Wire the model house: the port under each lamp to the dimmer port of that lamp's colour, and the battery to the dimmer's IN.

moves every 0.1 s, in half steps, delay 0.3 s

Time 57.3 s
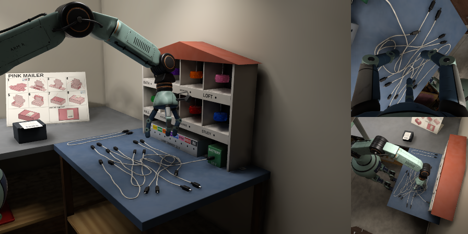C514 R492580518507594467425483437080t500467647i528520647m434538647e422485494

Rt500506500i496493500m504498500
Rt500512500i491490500m509495500
Rt500512500i490491500m509495500
Rt500506500i495496500m509495500
Rt500504500i495497500m509495500
Rm509495500
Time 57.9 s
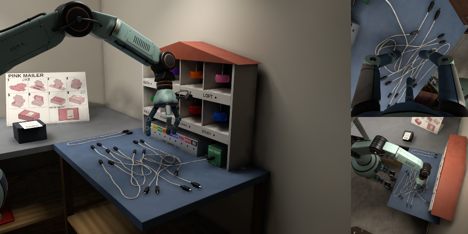C514 R492580519507594466425483437064t500475647i523513647m440535647e422486494

Rm509495500
Rm509495500
Rm509494500
Rm510494500
Rm510494500
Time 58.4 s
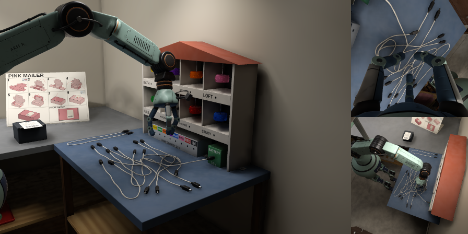C514 R492580519507594466425483437046t500481647i516509647m453527647e422486494

Rm511494500
Rm511494500
Rm512493500
Rm512493500
Ri499500499m506496499
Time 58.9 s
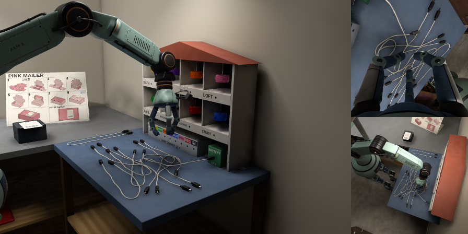C514 R492580519507594466425483437034t500481647i516509647m468519647e422486494

Rt500506498i493496497m506497497
Rt500500499i501500500m505497500
Rt500499500m504498500
Ri504502501m502499501
hold
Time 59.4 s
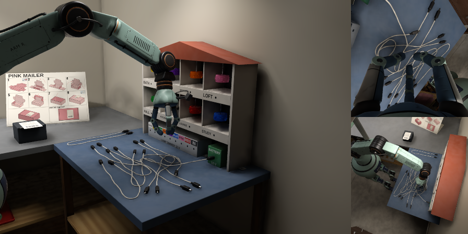C514 R492580519507594466425483437019t500484646i513507646m481511646e422486494

hold
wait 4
R501518494489500499500
R504536488480502496500
R506540489472502494500
R504538488469502495500
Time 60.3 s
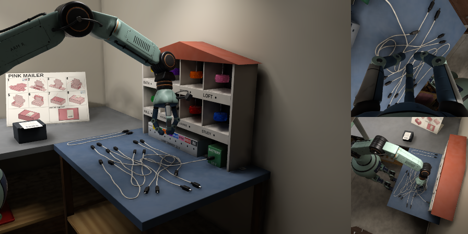C514 R492580518507594466425482437022t500481646i517509647m483510647e422487495

R503538490467500494500
R503538490467500494500
R504540488467502494500
R505542487469502495500
R503544486473500495500
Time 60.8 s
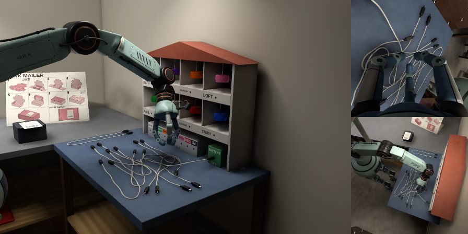C514 R493591514511578439422469445022t500481646i517509647m483510647e425505503

R503540486482500495500
R503524490492500498500
hold
R500500500
hold
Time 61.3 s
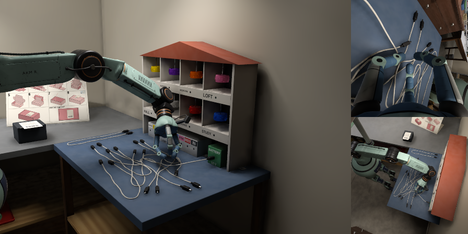C514 R494601510513564425421462453022t500481646i517509647m483510647e426523506

hold
R500500500
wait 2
R511502483504502500500
R525504466509506500500
R530512457512506502500
R526522460512506502500
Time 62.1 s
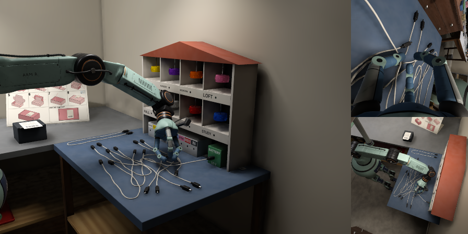C514 R494601510513565425421462453022t500481646i517509647m483510647e426523506

R519526474509504500500
R508528489
R500526496
R499522497
R500512500
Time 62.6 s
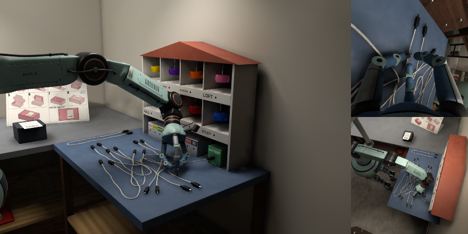C514 R500607501509571431419465454022t500481646i517509647m483510647e431524500

hold
Rt500498501
Rm498498501
Rt500497501
Rm497497501
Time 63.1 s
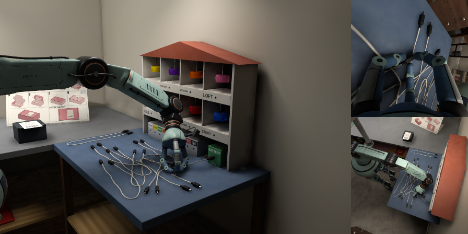C514 R500609501509572431418466454021t500483646i517509647m485511646e431525500

hold
Rt500496502
Rt500502501i496498500m502495500
Rt500503501m503496500
Rt500504501i495498500m503496500
Rt500499501i495497500m500499500
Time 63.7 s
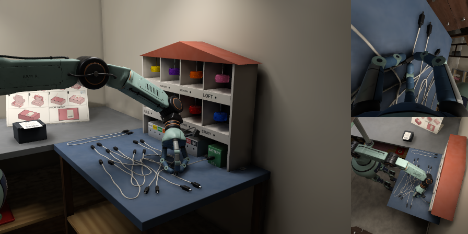C514 R500609501509572431418465454021t500482646i517509647m485510646e431525500

Ri495497500m499500500
Ri495497500
Ri497498500
Rt500503499i495497497m505496498
Rt500506498i492496495m508494496
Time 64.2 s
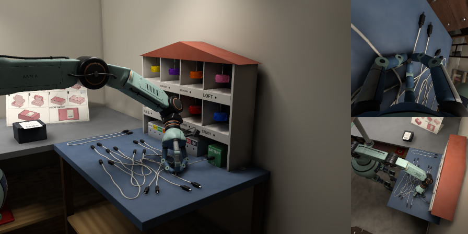C514 R501609501510572431418466453012t500486646i510506647m487509647e431525500

Rm508495496
Rm508495496
Rt500506497i493496496m508494495
Rt500507497i493496496m510493495
Ri492495495m511493494
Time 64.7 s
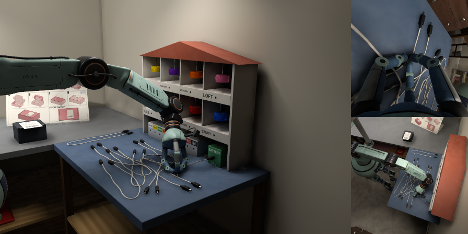C514 R501609501509571431419466453007t500487646i507504645m488508646e431526500

R501504498499498502500t500508496i491495494m512492493
R506498497497492501500
R514492496498486499500
R518492496496478498500
R518496496495472497500t500505497i497498499m508494495
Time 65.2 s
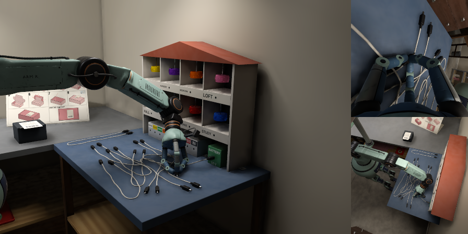C514 R501609501510571430419465453006t500488646i505503644m488508646e431525500

R518500496495468497500t500505498
R518500496494468499500
R516500495494468499500
R518500496495470497500
R519504494495476497500
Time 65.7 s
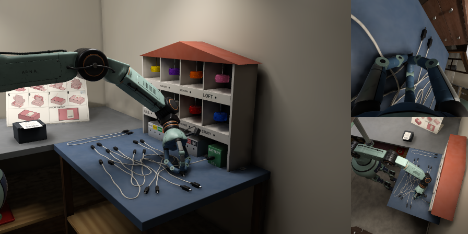C514 R506608499528568432432464436004t500487646i502501643m489508646e429516500

R519510494496482498500
R513508498498490499500
R504502500500496500500
R500502500
hold
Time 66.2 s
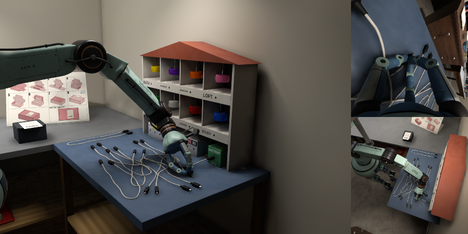C514 R511609498544564437447462424004t500487646i503502643m489508646e429513499

hold
Rt500508496i496498497m510492494
R501500498t500509496i495497497m511492494
R498486499i494497496m512491493
R496470503500494500500t500506497i498499499m508494496
R492456511499474497500i498499499
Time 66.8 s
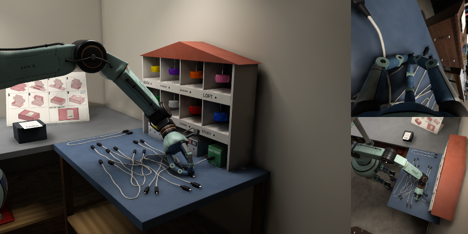C514 R512609498544564437448462424004t500488646i503502643m489508646e429512499

R482452520500454496500
R476460528500442496500m508493495
R475470534497436496500
R478482536497434496500
R481490540500432496500t500507496i496498498m509492494
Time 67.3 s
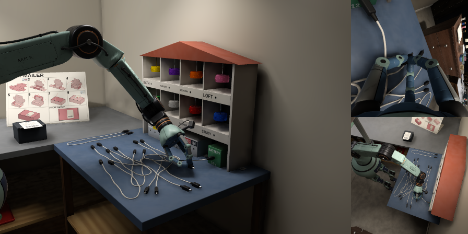C514 R510600502560563450467463413003t500488646i502501643m489509647e424493498

R482498538500432496500t500508496i495497497m510491493
R484500537498430495500t500509496i494497497m511491493
R489504537498432495500
R492506541500432496500
R496508546500432496500
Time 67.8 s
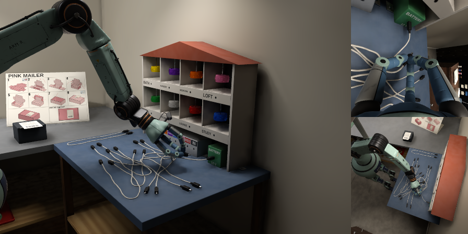C514 R504596513580559495522462410003t500488646i502501643m490508646e420481492

R503510549500432496500
R518518555500442496500
R532522558500454496500
R537522550500472496500
R534514534
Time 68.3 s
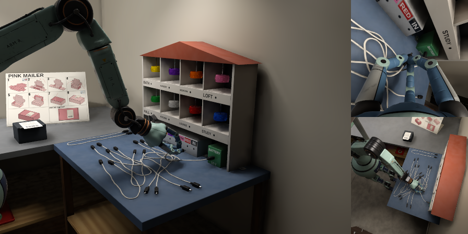C514 R502598526571557542568459439002t500488646i502501643m490509646e427484485

R522506519
R510502507t500506497i498499499m507493496
hold
hold
hold
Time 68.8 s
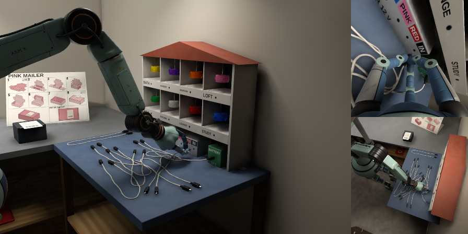C514 R509602537564555553577458452003t500488646i502501643m490509646e430492485

R506500506504506497500
R510500510507512495500
R512500511
R511500508
R512500504501494498500
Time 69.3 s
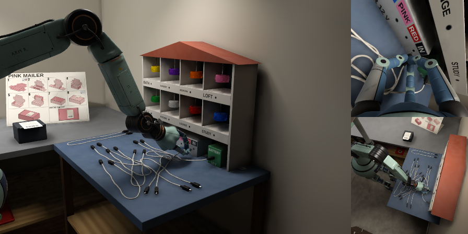C514 R510602537566554552575458448003t500488646i502501643m489509647e430493487

R512502502501488498500i497499498m508492495
R511502506500496500500t500507497i497498498m510491494
R506500510500510500500t500508496i496498497m511491493
R500500516501522498500t500509496m512491493
R500502516500524500500
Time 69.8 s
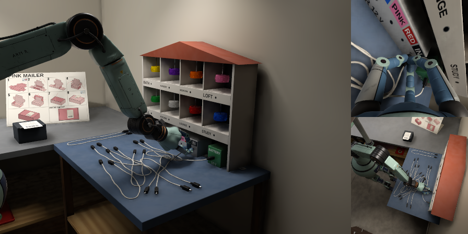C514 R513603538566552554575458449002t500488646i501501642m489508647e431495486

R506502510500506500500
R513502500501482498500
R516502495501472498500
R515502497500474500500
R509502505500494500500
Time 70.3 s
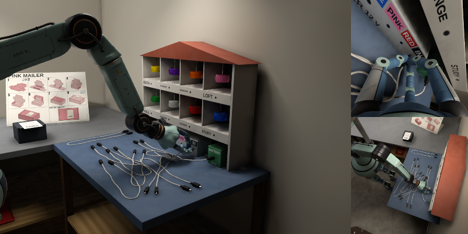C514 R513602540571552548570458442002t500488646i500501641m489508646e430495488

R505502512500514500500
R502502513500514500500
R504502509500506500500i498498500m511490493
hold
hold
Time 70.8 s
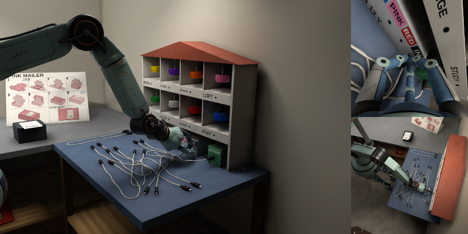C514 R514602540568552552573458447001t500489646i500501641m490509646e431495487

hold
R508502502500490500500
R510502499500482500500
R508504502500494500500
R501504510501514498500
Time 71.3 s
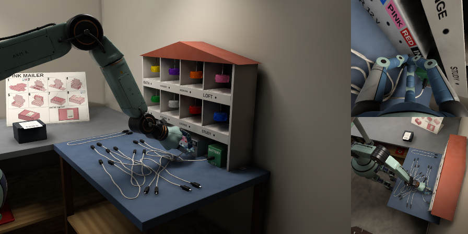C514 R514602540567552553574458448001t500489646i501500642m490509646e431495487

R499502515501526498500
R499502515500526500500
R504502509500506500500
R509502500500482500500
R515502494500472500500
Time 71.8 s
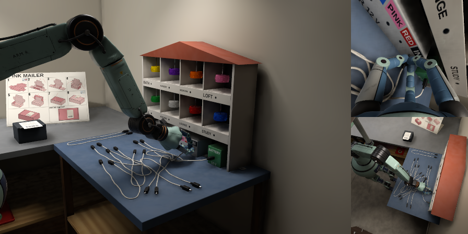C514 R513602540571551548569458442001t500489646i501500642m490509646e429495490

R515504494500474500500t499508496i497499498m510489493
R508504502500494500500
R501502510500516500500
R499502515500528500500
R499502515500526500500
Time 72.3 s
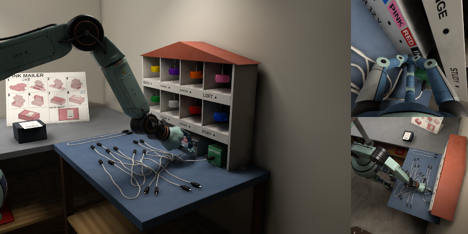C514 R514603539565552556576458451001t500488646i501500642m490509646e432496485

R502502508500506500500
R509504500500486500500
R510504499500484500500
Rt499509496i498500499m510489493
hold
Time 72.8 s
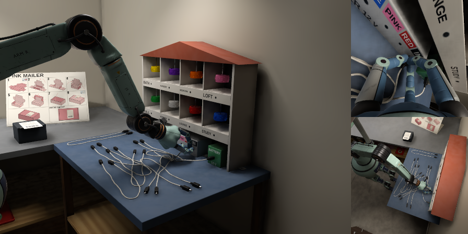C514 R514602540571552548570458442001t500488646i500500642m490508646e430495489

hold
hold
R504502502t500504498i499500500m505494497
R502500501501500498500t500501500i499500500m500500501
R500500500502500496500t500498500i502501500m498501500
R496500498506498494500t500496500i504502500m497502500
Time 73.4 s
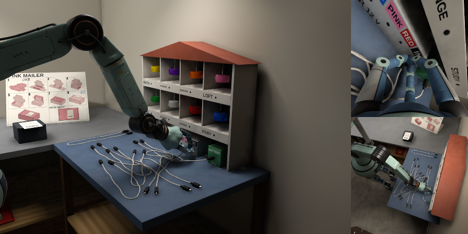C514 R514603540568552551573458446002t500488646i501500642m490509646e431495488

R487502491507498492500t500496499i505503500m497501499
R477502483507498490500t500497500
R476500480507498490500t500499500
R480500482507500490500i502501501
R488500489i506504502m500499500
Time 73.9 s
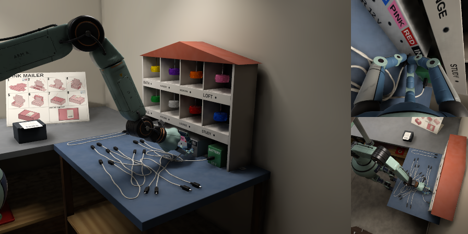C514 R511602538571546554571456445011t500483646i505503642m486511646e431496487

R496500495501500498500t500499500i508505503m499499500
R500500500i507504503
Rt500499501i505503503
Ri503502502m500499501
Ri502501501
